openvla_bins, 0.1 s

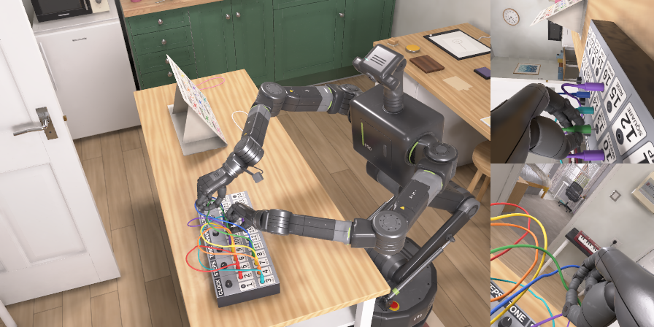R -117 143 1448, -24 85 48, -85 6 -53, 0, tips 18 40 107, 19 51 108, 6 45 62, -10 43 56, -22 42 51. L -54 206 1533, -70 57 43, 26 76 -59, 3, tips 14 -36 124, 25 -56 126, 6 -52 125, -10 -43 56, -22 -42 51. Base. Camera 1213, -6 -77 -63

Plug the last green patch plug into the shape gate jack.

128 128 128 128 128 128 0 128 128 128 128 128 128 128 128 128 128 128 128 128 128 128 128 129 129 128 128 128 0 128 127 127 128 128 128 128 128 128 128 128 128 128 128 128 128 128 128
